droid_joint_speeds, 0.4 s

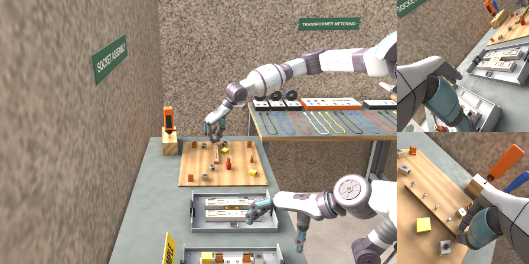R joints 84 65 -82 93 71 -40 12, 753 -396 895, 0 0 -100, 94 35 0, 0, tips 21 45 153, 24 71 155, 9 54 93. L joints 62 89 -70 131 25 -26 49, 557 345 971, 31 -4 -95, -84 45 -30, 119, tips 21 14 152, 30 -130 154, 6 -130 154. Torso joints 514. Base. Camera 698 1068 1592, 9 -91 -41, -100 -9 -1

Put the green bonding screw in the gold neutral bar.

[0.05, 0.03, 0.04, 0.07, 0.05, -0.09, -0.04, 1.00, 0.000, -0.003, 0.001, -0.001, 0.006, 0.000, 0.000, 0.000, -0.004, 0.00, 0.00, 0.00, 0.00, 0.00, 0.00, 0.00, 0.00, 0.000, 0.000, 0.000, 0.000, 0.000, 0.000, 0.000, 0.000, 0.000, 0.000, 0.000, 0.000, 0.000]
